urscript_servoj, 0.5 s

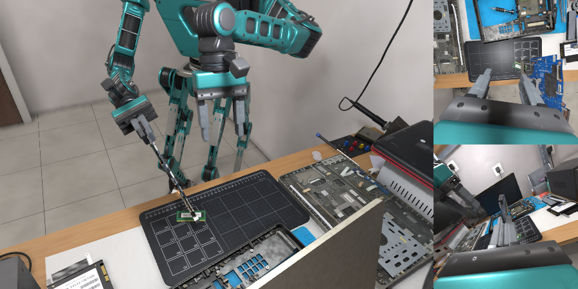R joints 36 3 -38 75 -116 16 -21, 620 92 910, 68 73 0, 69 -65 -32, 4. L joints 83 31 -65 69 -122 100 62, 618 267 965, 27 20 -94, 53 -84 -3, 60. Torso joints 135. Camera 1094 399 1319, -75 -23 -62, -31 95 4
servoj([0.6205, 0.0439, -0.6573, 1.3122, -2.0206, 0.2871, -0.3708]) # right
rq_move(243) # right
servoj([1.4508, 0.5447, -1.1398, 1.1993, -2.1337, 1.7471, 1.0777]) # left
rq_move(91) # left
set_torso([0.135])

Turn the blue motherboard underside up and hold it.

servoj([0.7396, 0.1710, -0.9022, 1.3270, -2.3226, 0.1369, -0.9059]) # right
rq_move(254) # right
servoj([1.4635, 0.5563, -1.1514, 1.1608, -2.0614, 1.6738, 0.6833]) # left
rq_move(83) # left
